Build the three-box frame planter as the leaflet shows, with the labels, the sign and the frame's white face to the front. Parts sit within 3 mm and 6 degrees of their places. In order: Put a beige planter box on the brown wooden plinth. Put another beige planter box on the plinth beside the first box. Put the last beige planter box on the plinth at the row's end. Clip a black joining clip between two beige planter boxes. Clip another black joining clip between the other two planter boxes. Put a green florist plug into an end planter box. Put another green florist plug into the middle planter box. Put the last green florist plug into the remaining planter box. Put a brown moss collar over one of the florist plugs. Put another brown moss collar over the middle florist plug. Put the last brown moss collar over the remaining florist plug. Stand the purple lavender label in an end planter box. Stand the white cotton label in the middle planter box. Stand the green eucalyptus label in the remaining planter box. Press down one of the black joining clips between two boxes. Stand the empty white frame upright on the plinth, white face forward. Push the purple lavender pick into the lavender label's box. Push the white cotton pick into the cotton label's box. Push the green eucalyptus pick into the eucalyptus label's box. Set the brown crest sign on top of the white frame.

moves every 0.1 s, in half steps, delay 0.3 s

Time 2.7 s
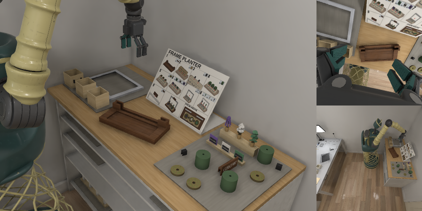C532 R480648601500600501564500423112e433529509

R427572517
R427574517501496501500
R427574517
R427572517500498500500e497522548
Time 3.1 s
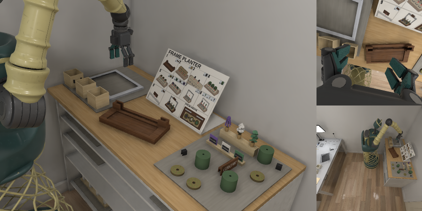C532 R464663605500600500566500425102e428530518

R427572517500496500500e511524545
R432574517e516528547
R438572514501498501500e513530549
R449570511e513532549
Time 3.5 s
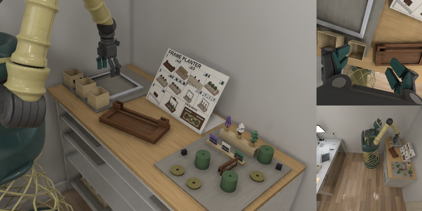C532 R448680610501600500567499426102e424534529

R466564509501498501500e523532542
R483550503e523528531
R493534501e521520521
R497518500e516512510
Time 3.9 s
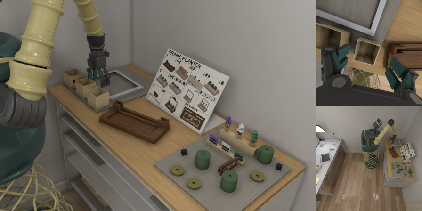C532 R436696613500600500568500427102e427541541

R499504499500500500500
hold
R500498500
R500502500
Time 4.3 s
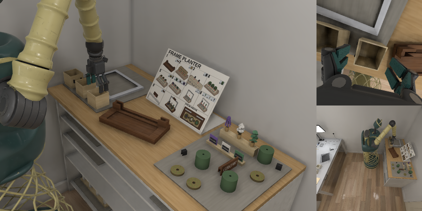C532 R434702613500600500569500427102e431546546

R501512501e517510506
R501524501e528516511
R501530501e520518517
R500530500
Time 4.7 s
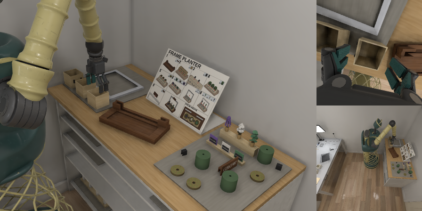C532 R434703613500600500569500428102e431546546

R499524501
R499520499e511512511
R500512500
hold
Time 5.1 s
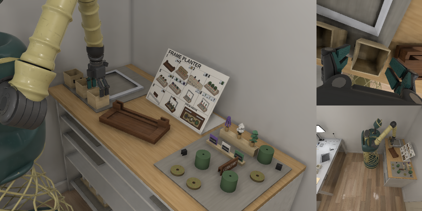C532 R434709614500600500569500428102e435549549

hold
R499498499500500500469
hold
hold
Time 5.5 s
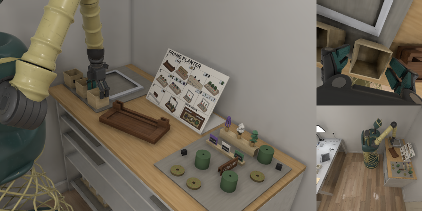C532 R434711614500600500569500428102e436551551

hold
hold
hold
hold
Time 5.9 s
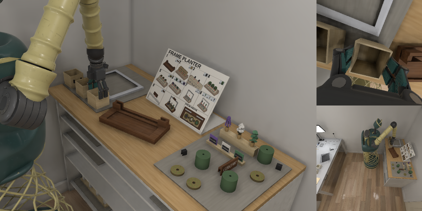C532 R434711613500600500569500428082e436551551

R500482500
R500460500500498500500
R504434496500496500500
R513422487500488500500
R538436467500468500500
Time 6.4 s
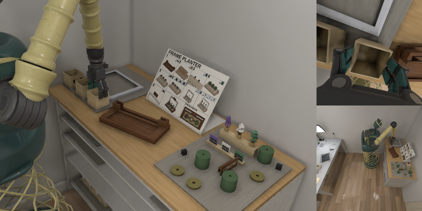C532 R434710614500600500569500428081e436550550

R562464446499448501500e587488418
R578486436499438501500e607504418
R580496433500436500500e603512419
R578500433499436499500e597516416
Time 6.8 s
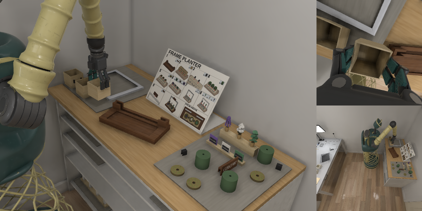C532 R438695610500600501578500437081e441543536

R575500433499436499500
R578500433499434499500
R579500432500434500500
R579500432500434500500
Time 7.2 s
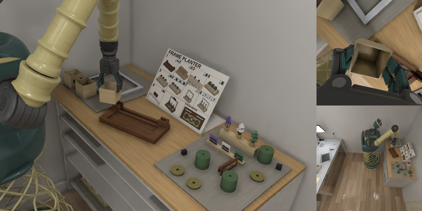C532 R455693595499600501598501481081e464545517

R578500433499436499500e576544395
R578500433499436499500
R578502433499434499500
R576508435499438499500
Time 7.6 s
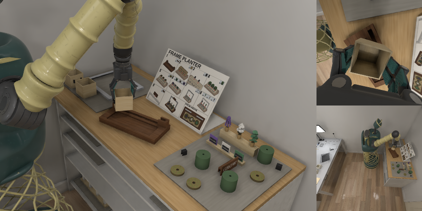C532 R472693580499600501595501531081e483552494

R569516442499446499500e545554412
R556530455500458500500e538550439
R544542467500474500500e527538470
R527540482499488499500e518526493
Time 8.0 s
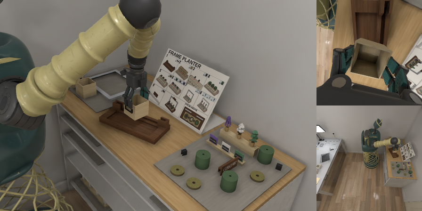C532 R489694565499600501569500572081e496563470

R513528493499496499500
R506514497
hold
hold
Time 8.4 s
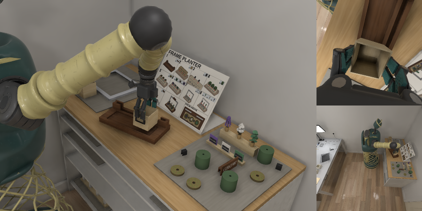C532 R499702557499600500552500586081e503573460

R499500501
hold
hold
R499498501
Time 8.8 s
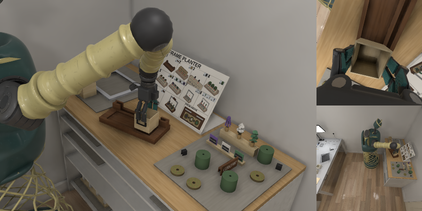C532 R500704556499600500551500586081e503573461

hold
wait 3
R500502500497500500500
R500502500493500501500
R500502500493500501500
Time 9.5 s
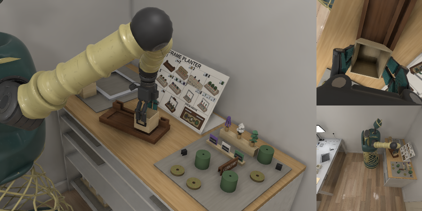C532 R500704557499600500551500586081e503573461

R501504499496500501500
R501504499
R500506500
R499506501
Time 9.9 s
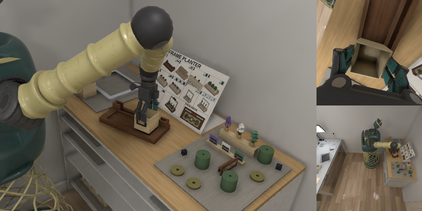C532 R500704557498600496551504586081e504573464

R499506501
R500506503
R500506500501500499500
R499506499503500497500
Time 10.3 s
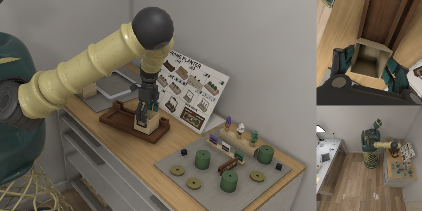C532 R500706556498600496551505586081e504574465

R499506496506500497500
R499508496506500497500
R500508497503500497500
R500504500
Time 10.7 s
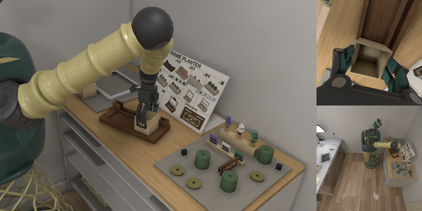C532 R500707556499600498551502586081e504574465

R499502501
R500504500
R500506500
hold
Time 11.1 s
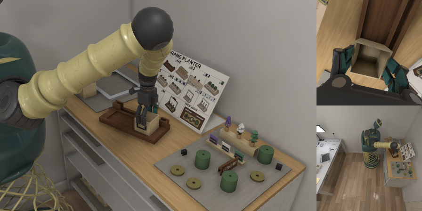C532 R500708556501600500551499586081e504574464

hold
R500500500
hold
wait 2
R499500501500500500514
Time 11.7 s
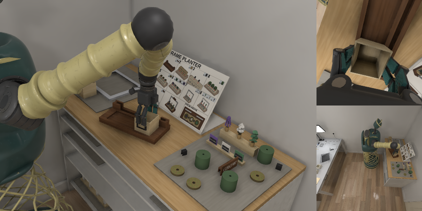C532 R500708556501600500551499586081e504574464

R499504501500500500513
R500504500
hold
hold
hold
